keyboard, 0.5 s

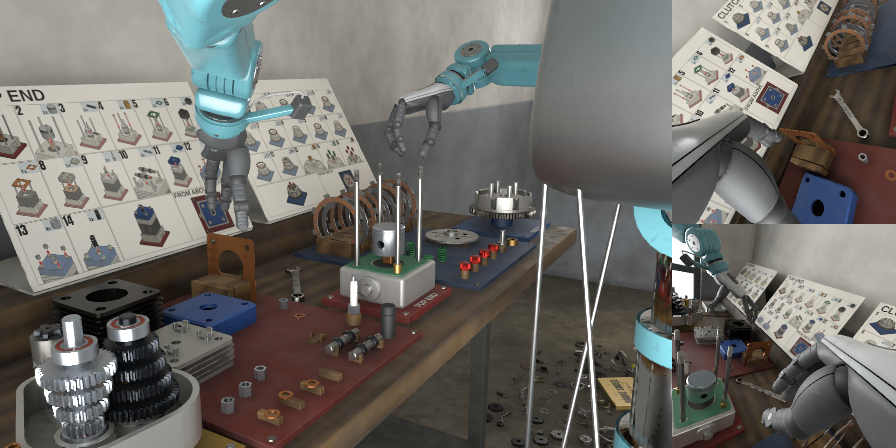R 133 130 1098, -14 86 -49, -98 -19 -5, 21, tips 15 29 125, 21 65 125, 4 65 125. L -145 183 825, 0 100 0, 37 0 -93, 96, tips 15 21 118, 21 -112 122, 4 -116 120. Base. Camera 340, 0 23 97, 100 1 0

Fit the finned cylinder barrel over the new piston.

R> x1 L> a79 f28 s38 q20 index -1 -1 0
